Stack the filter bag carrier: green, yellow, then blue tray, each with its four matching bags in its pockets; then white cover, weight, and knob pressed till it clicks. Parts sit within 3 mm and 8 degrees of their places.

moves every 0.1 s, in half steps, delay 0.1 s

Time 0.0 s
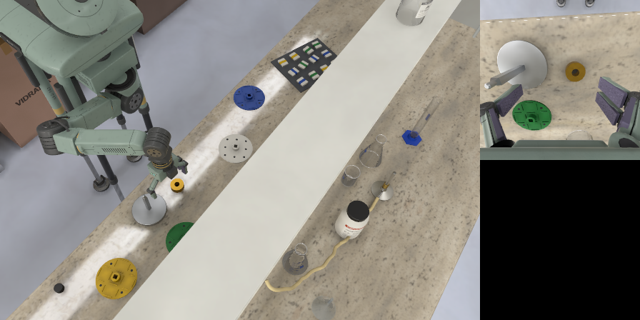C559 R449806413500600500564500577120e364768434

hold
R500494500
R500480500e500482500
R500466500e500466500
R500462500e500458500
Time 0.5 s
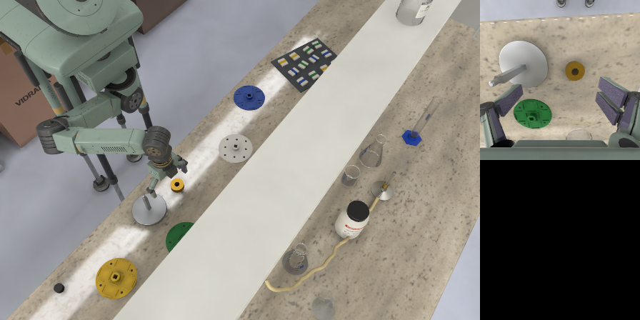C559 R449803413500600500564500577120e364767434

R500474500e500470500
hold
hold
hold
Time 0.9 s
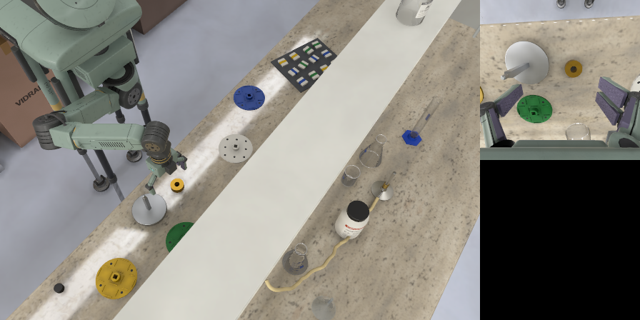C559 R449799413500600500564500577120e364761434

hold
R508500478500506500460
R515504450500514500460
R524506422500532500460
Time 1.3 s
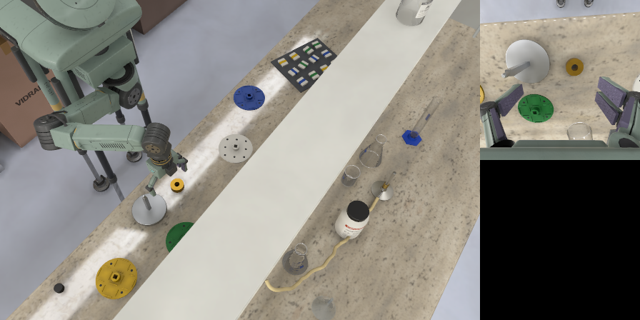C559 R450799411500600500566500575116e365761434

R529508405500550500460
R533508396498560500460
R533510394498560500460
R533512394498560500460
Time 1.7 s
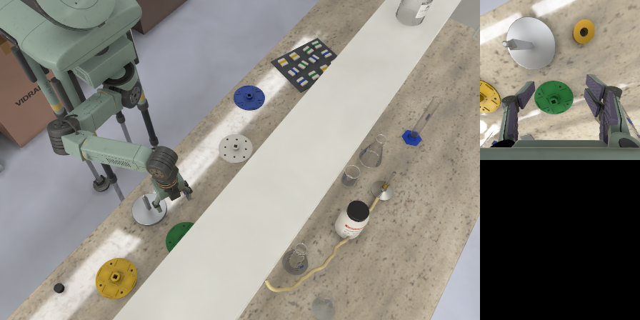C559 R456800392500600501587500549083e375761430

R531516396498556500468
R527516417498540498500
R519516439496522499500
R511512461
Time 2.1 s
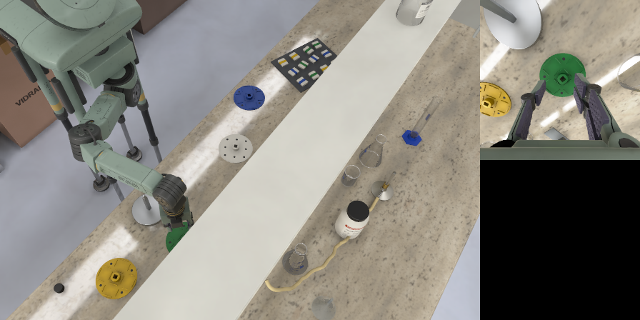C559 R462803373500600501598500517046e391763426

R506510478498502500500
R504506491
R501504496
hold
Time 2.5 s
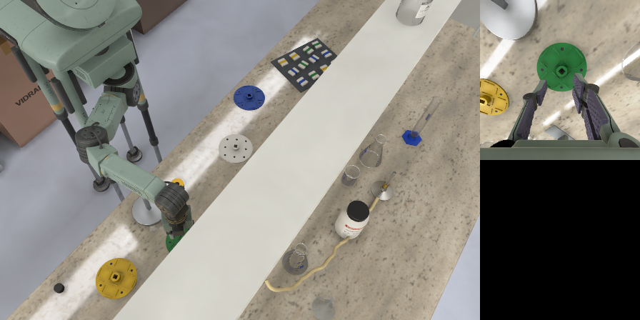C559 R463805369500600501599500516046e396765425

hold
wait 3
R502518508
R505538513
R505558513
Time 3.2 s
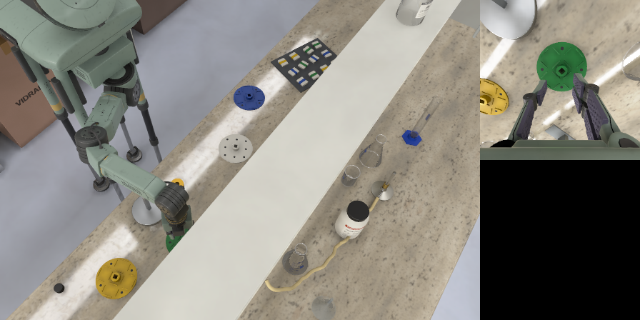C559 R463806369500600500599500516046e395766425

R504564509500502500500
R501558504
R500542502500500500476e487510498
R500524500
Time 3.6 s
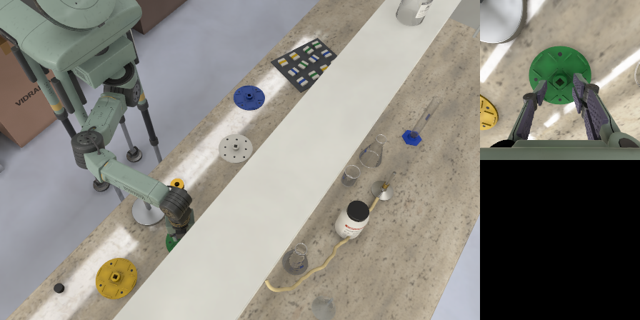C559 R464818371500600500599500515046e391770423

R500512500
R500506500
hold
hold
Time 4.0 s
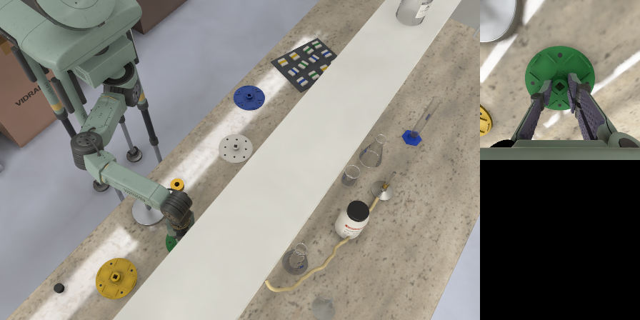C559 R464822371500600500599500515027e391771423

R500488500
R500468500
R502436500
R500412502
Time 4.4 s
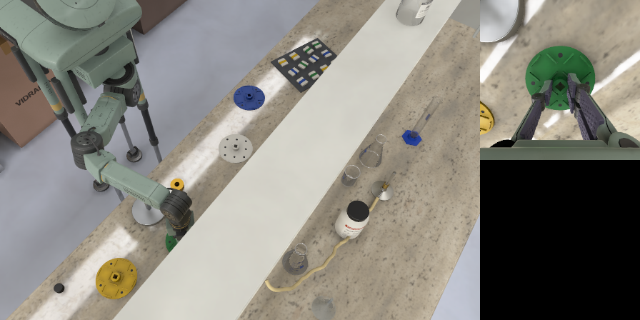C559 R464819371500600500599500515026e391770423

R498402502
R495402507
R491416516500500500500
R483432528
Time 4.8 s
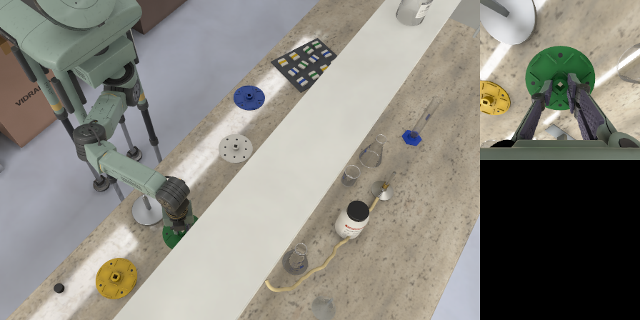C559 R463800372500600500599500515026e395762426

R471454542
R463466554
R452482570
R446494582e411494523
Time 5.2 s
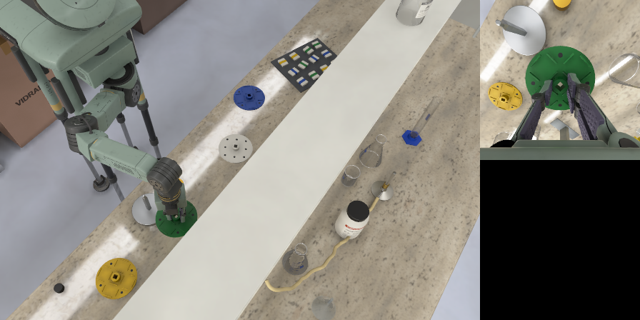C559 R458789380500600499599500515026e388756430

R440500593e407524512
R437500596e410538509
R437500596e417538512
R437500596e423526521
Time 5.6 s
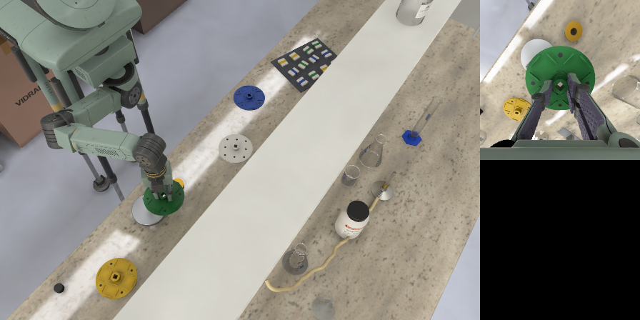C559 R447788398500600499599500515026e369758434

R439500595e424516531
R438502593e428510538
R446502582e442508536
R454502570e449508532
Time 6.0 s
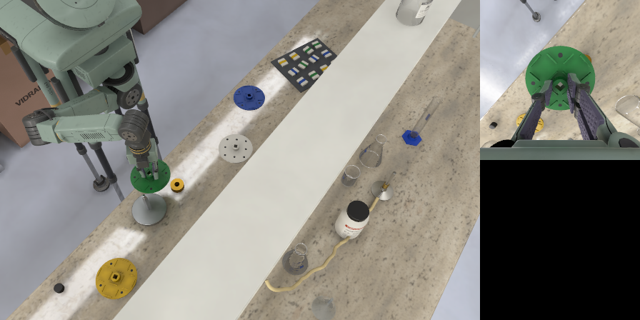C559 R434788417500600499599500515026e354762440

R470500546e468504522
R481500528
R492500514
R497500507
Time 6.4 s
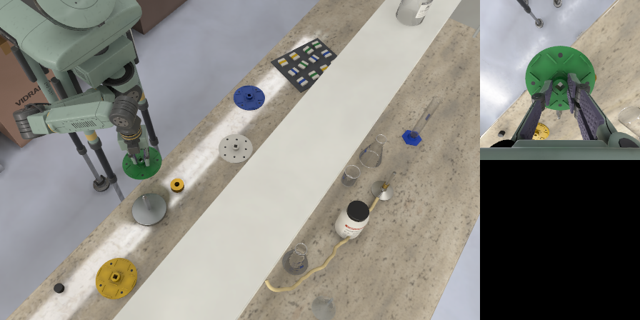C559 R427788427500600499599500515026e346763445

hold
hold
R500500500
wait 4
R504500477
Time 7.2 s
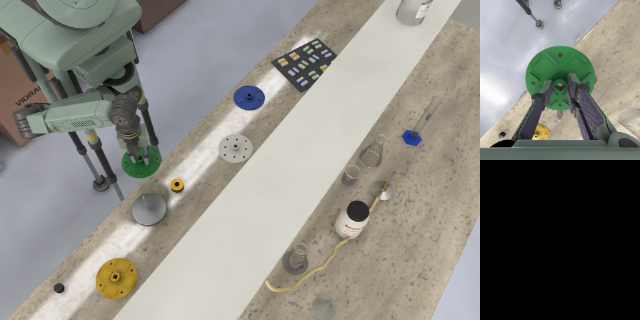C559 R427788428500600500599500515026e345763445

R507500452
R510500427
R513500418
R514500412
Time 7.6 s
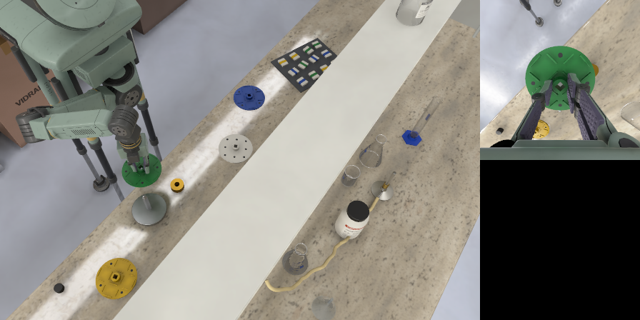C559 R428788418500600501599500515026e348764442

R514502414
R510506427e529500482
R507512444e520500488
R506518466e506500497
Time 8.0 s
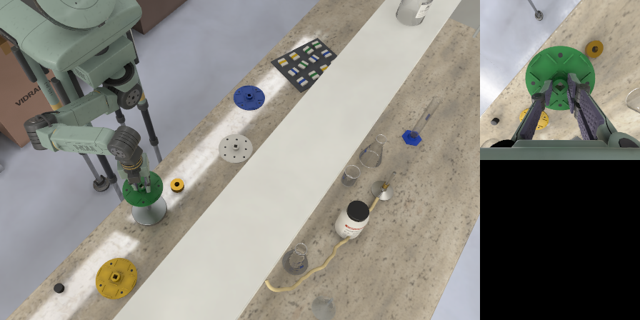C559 R431789402500600501599500515026e356765437

R503522485e496496503
R499524496e489494508
R500522500e490494510
R500524500e491500506
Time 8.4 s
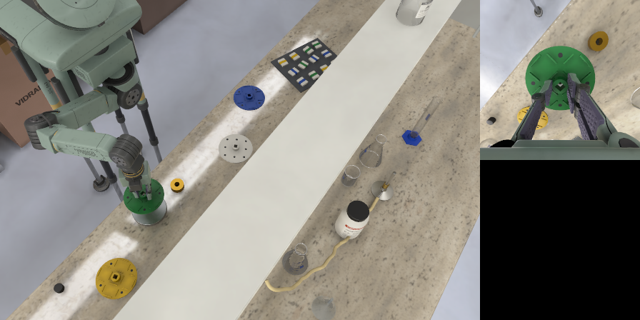C559 R431794399500600500599500515026e356764437

R500526500
R500540500
R500558500
R500574500
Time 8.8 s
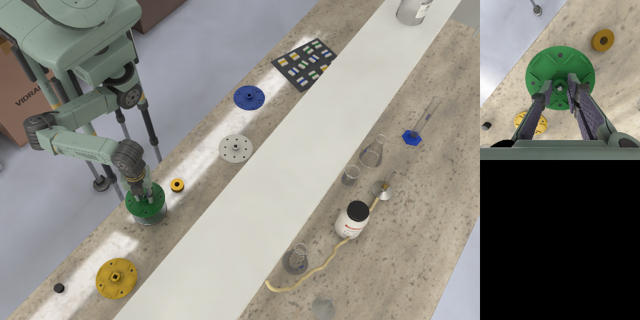C559 R431801399500600500599500515026e354765437

R500578500
R500568500
R500544500
R500526500
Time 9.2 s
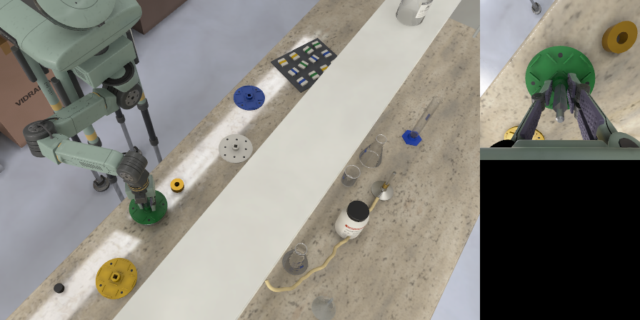C559 R431815399500600500599500515026e351773436

R500516500500500500521
hold
hold
hold
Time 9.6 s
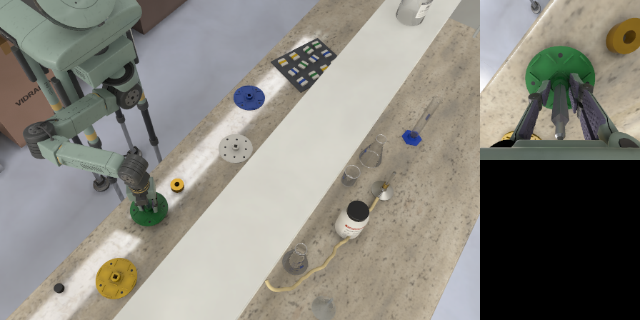C559 R431818399500600500599500515038e351775436

hold
hold
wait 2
R500484500
R500464500
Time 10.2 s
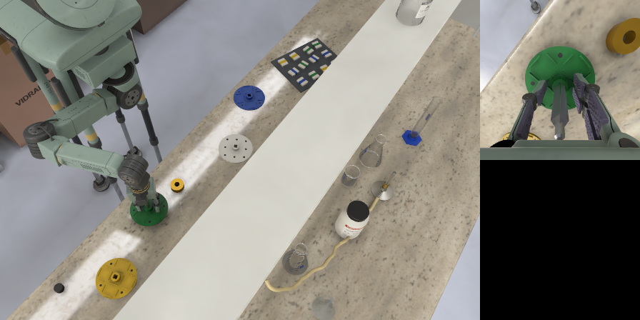C559 R431818399500600500599500515048e351775436

R500432500
R500410500
R503398504
R506404509e523446512
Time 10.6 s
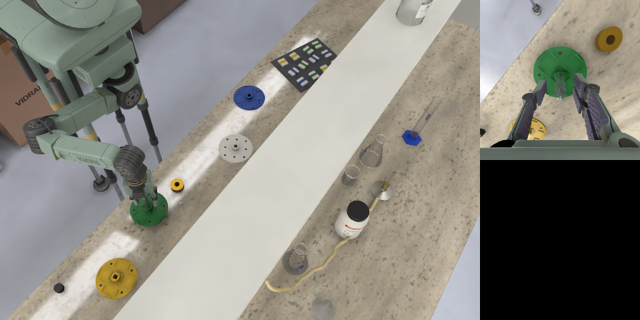C559 R431803399500600500599500515048e353769437

R515428526e520464506
R525450546e516480501
R540476572e515492495
R551492588e519498490
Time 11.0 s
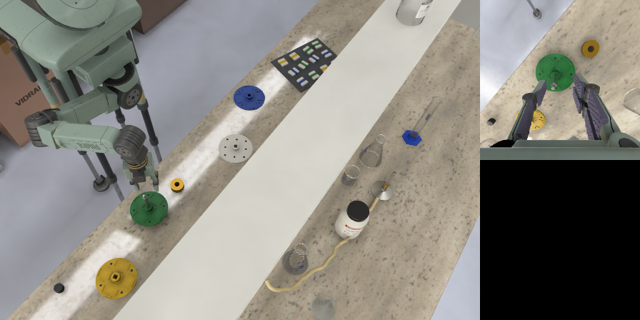C559 R435790405500600500599500515048e357762438

R558500599
R558502603e530494486
R558500601e536488487
R558500603e544486487
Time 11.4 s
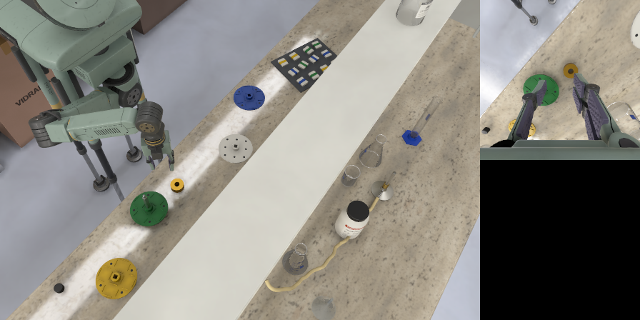C559 R446789426500600499599500515048e361760436

R558500601e551484488
R558500601
R558500603
R558502603e575486486
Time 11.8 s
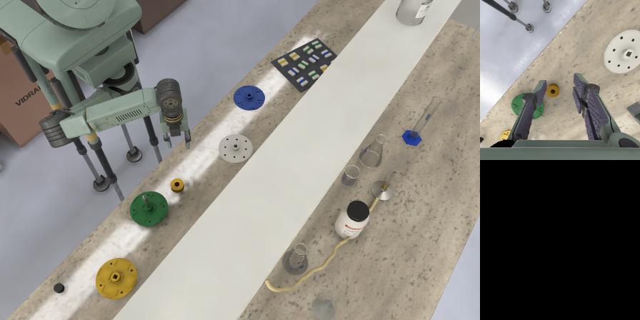C559 R458789447500600499599501515048e372756434

R558500601e586494481
R560500600e598502481
R558500601e607506486
R558500603e611502495
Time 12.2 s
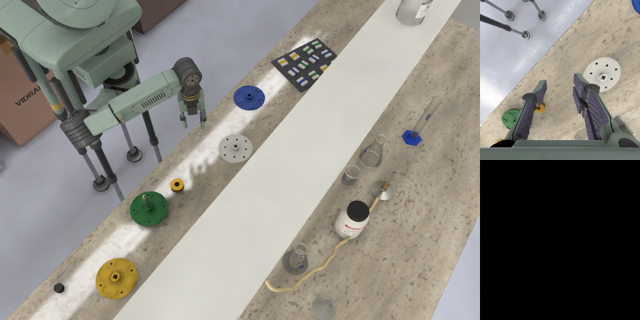C559 R470789468499600499599501515048e389753431

R558500601e613498505
R558500603e619500514
R558500601e622510519
R558502601e616504533
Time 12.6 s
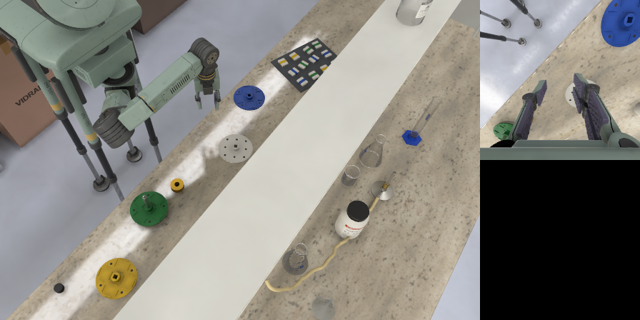C559 R482789489499600499599501515048e413753432

R558502603e618510541
R558504603e607502551
R558510599e606510555
R555518595e598516556
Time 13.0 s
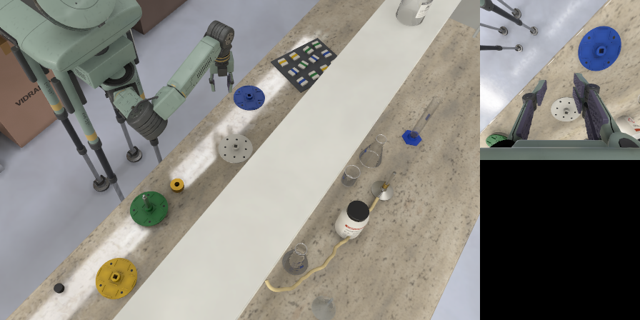C559 R494790509499600500599501515048e437754440

R549526584e582516554
R542532571
R533538555
R524544542
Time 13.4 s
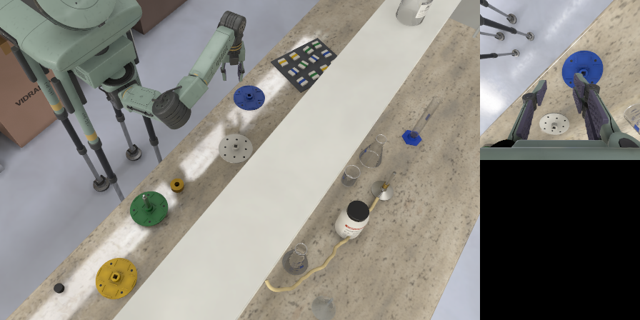C559 R503795526499600500599501515048e455756452

R517546525
R508540511
R505526503
hold
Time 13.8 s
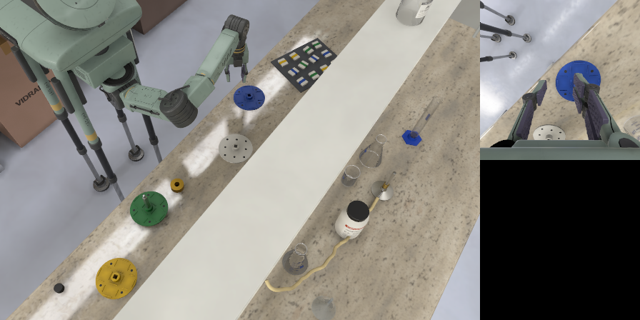C559 R506804531500600500599500515048e460759456

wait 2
B501501499
B503505498
B506512495
B509519492
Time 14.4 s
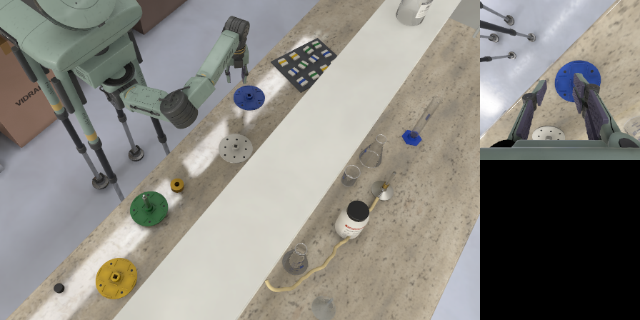C559 R507804531500600500599500515048e460760455

B512525490
B515529488
B518534486
B520538483
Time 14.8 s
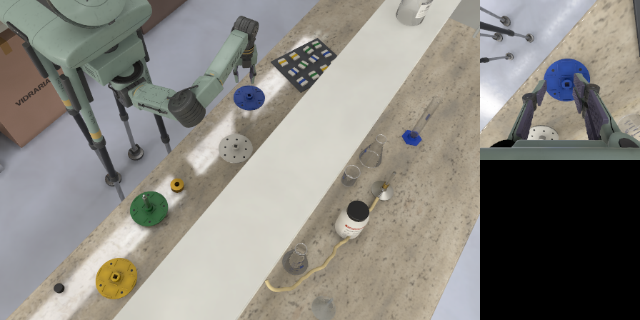C559 R516804531500600500599500512048e467760457

B522541482
B523542482
B523544482
B523544481
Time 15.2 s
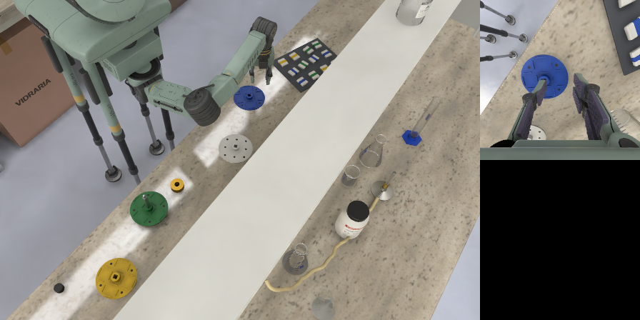C559 R532804530500600500600500508048e480760458

B522543481
B522541482
B520538484
B518534486
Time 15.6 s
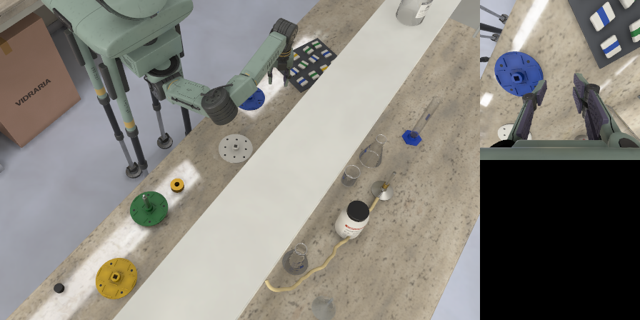C559 R552804528500600500600500502048e497760459

B516530487
B513525489
B510519491
B506513495
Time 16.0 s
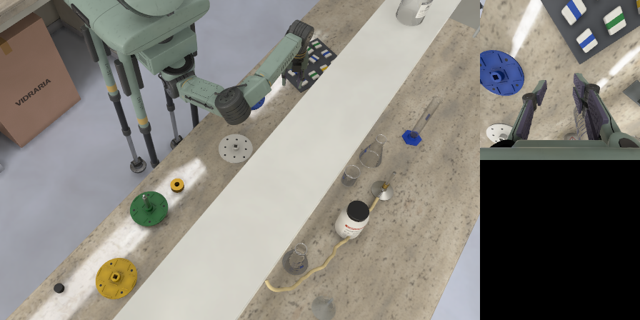C559 R562804526500600500600500498048e504760459

B503506498
hold
hold
hold
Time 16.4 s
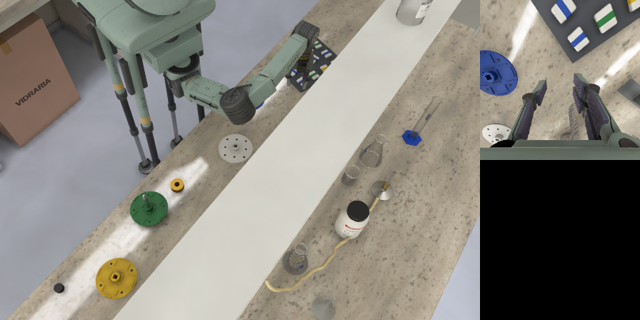C559 R566804526500600500600500497048e507760459

hold
R510502522500502500500
R519502547500508500500e543510531
R533506575500522500500e565516551
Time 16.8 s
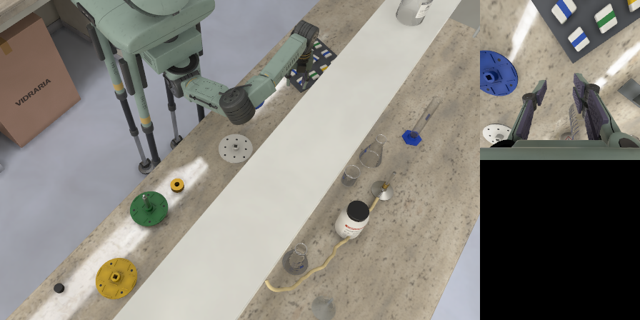C559 R566804527500600500600500497048e507759460

R540508592500536500500e568506566
R544508602500544500500e564494581
R544506604500546498500e567508585
R544506602500548498500e561512586
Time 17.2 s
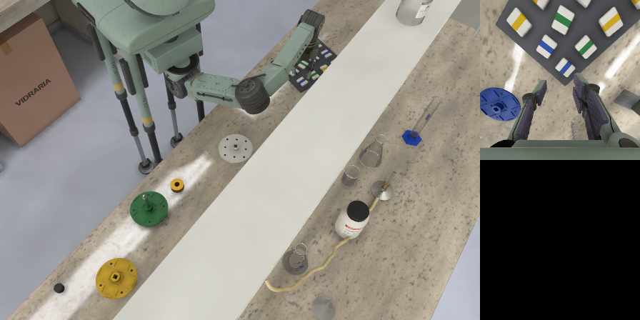C559 R574806545499600500597501475048e521761473

R544508604500550498500e555506593
R544508604500550498500e543496598
R544506604502548498500
R546508603502550498500
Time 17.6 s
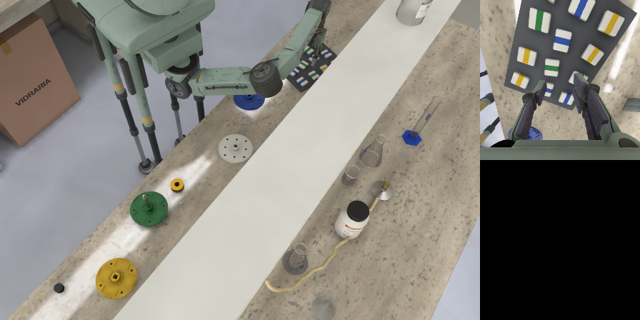C559 R582807565499600499583500444048e532762493

R546510603502550498500
R544512604502546498500
R541512596502538498500
R536514581500526498500
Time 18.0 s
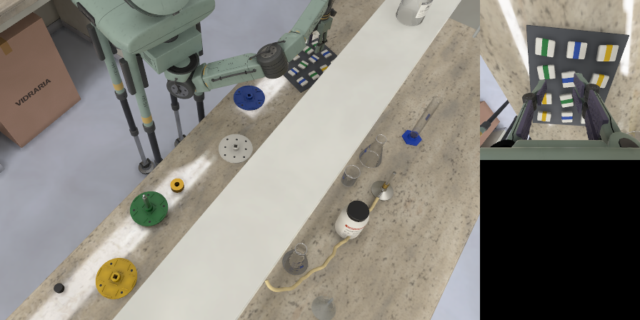C559 R591809586499600500560500420048e538763515

R527516558500512498500
R517514535
R509510517
R505506505
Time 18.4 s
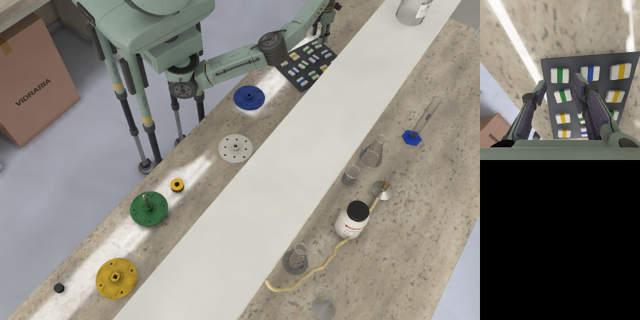C559 R597812600499600500550500413048e540767532

R502504502
hold
R500500500500502500500
hold
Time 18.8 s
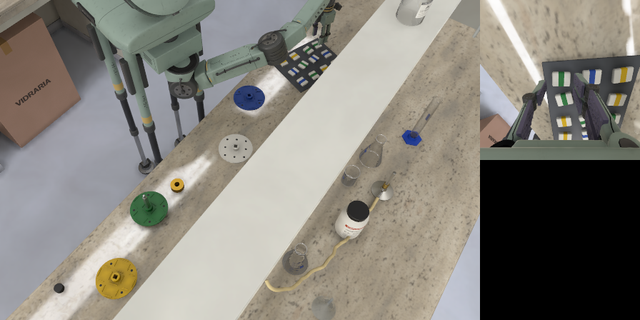C559 R597813600500600500550500414048e540768533

hold
R499516496
R499530494
R501538494500502500500
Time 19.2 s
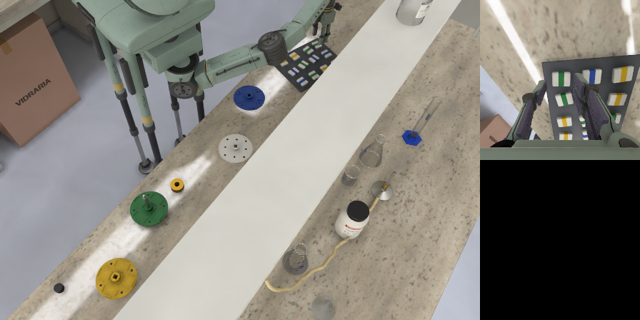C559 R597814600500600500549500413048e540768532

R500532498
R500526498
R500516500502500500485
R500508500
